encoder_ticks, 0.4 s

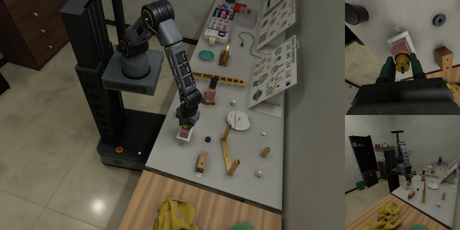R joints 43 33 110 0 37 71, 378 -292 890, 0 0 -100, 92 -40 0, 37. Torso joints 520. Base. Camera 366 -922 1777, -6 60 -80, 99 16 5
2532,2425,3302,2049,2464,2855,37,520,0,0,2048

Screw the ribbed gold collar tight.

2533,2425,3301,2050,2464,2272,37,520,0,0,2048
